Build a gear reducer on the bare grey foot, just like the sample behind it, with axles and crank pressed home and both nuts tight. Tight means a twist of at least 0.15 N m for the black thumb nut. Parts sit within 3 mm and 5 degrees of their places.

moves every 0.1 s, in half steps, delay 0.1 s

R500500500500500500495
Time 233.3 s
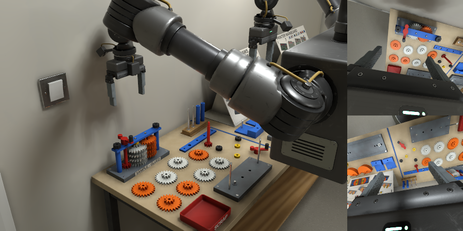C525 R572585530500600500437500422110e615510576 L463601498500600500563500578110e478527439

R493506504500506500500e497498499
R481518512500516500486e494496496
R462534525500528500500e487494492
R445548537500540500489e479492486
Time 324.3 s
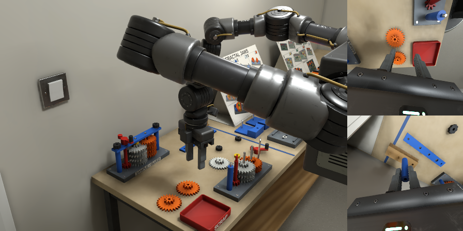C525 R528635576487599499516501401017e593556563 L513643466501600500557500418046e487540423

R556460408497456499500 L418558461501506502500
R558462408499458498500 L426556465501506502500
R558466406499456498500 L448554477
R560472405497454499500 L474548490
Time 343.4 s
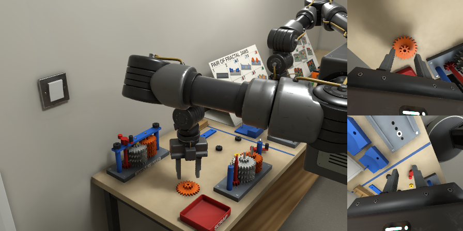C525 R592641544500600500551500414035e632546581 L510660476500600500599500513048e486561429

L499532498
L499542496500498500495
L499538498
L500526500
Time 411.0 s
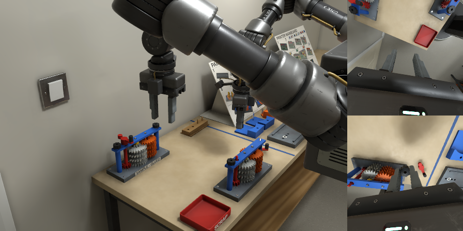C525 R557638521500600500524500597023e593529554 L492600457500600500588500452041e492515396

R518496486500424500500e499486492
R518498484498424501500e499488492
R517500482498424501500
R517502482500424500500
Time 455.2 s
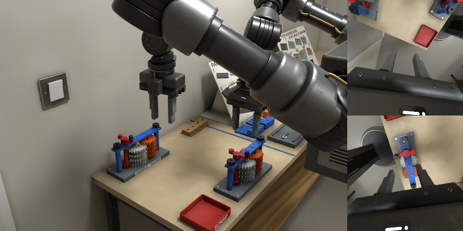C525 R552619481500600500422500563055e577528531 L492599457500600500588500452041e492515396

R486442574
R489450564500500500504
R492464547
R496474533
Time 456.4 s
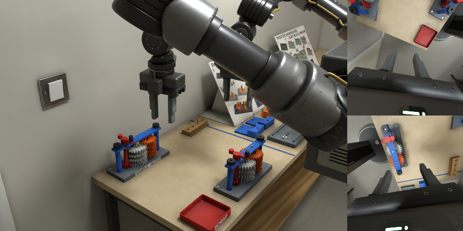C525 R549606498500600500422500563070e589519542 L492600457500600500588500452041e492515396

hold
hold
hold
hold
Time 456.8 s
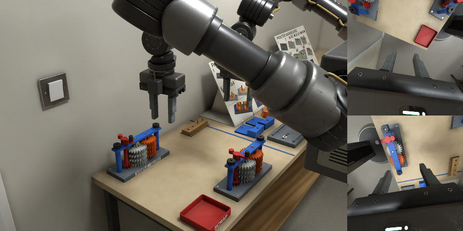C525 R549606498500600500422500563070e589519542 L492600457500600500588500452041e492515396

done
